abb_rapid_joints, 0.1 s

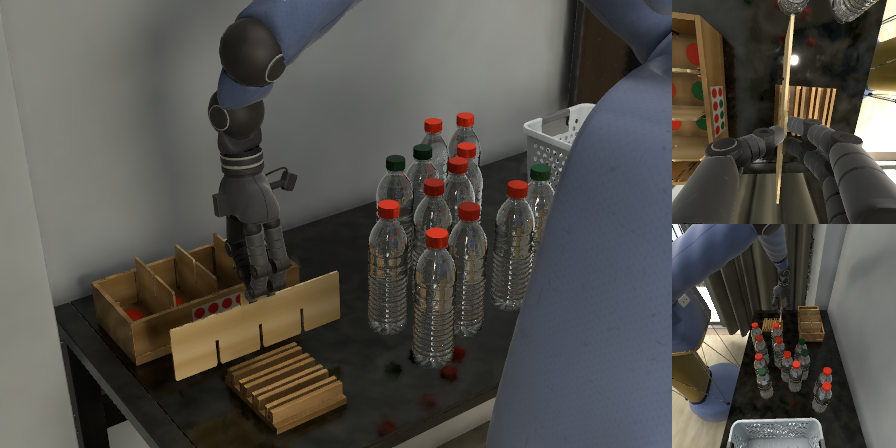R joints 122 6 -123 109 -51 27 19, 634 109 907, -10 2 -99, -99 14 10, 0, tips 0 -10 176, 15 10 177, -15 10 178. Torso joints 597. Camera -353 852 1643, 65 -60 -46, -68 -73 -2
MoveAbsJ [122.1,6.0,-122.7,108.8,-50.8,26.9,19.3], vmax, fine, tool0;
g_MoveTo 0.0;
Set_thumb [0.0,-9.7,175.8];
Set_index [15.2,10.5,177.1];
Set_middle [-15.2,10.0,177.6];
Set_torso [596.8];

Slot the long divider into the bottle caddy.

MoveAbsJ [124.5,6.0,-123.0,105.2,-52.6,30.6,16.3], vmax, fine, tool0;
Set_thumb [0.0,18.6,159.1];
Set_index [15.2,-10.5,167.3];
Set_middle [-15.2,-12.7,165.8];
